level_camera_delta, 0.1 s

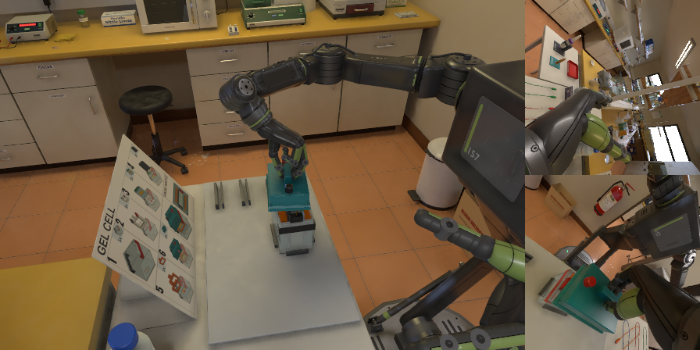R 39 549 697, 1 95 -31, 100 0 3, 10, tips 15 34 124, 24 60 125, 6 60 126, -10 43 56, -22 42 51. L 135 281 198, -97 -17 18, 23 -33 92, 96, tips 15 12 123, 21 -106 124, 4 -106 125, -13 -107 122, -28 -104 102. Base. Camera 1586, -2 62 78, 100 4 0

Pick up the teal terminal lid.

R507503503500492499490t503524490i498488496m499488494r500499500l501499501 L500500500500500500500 B500500500
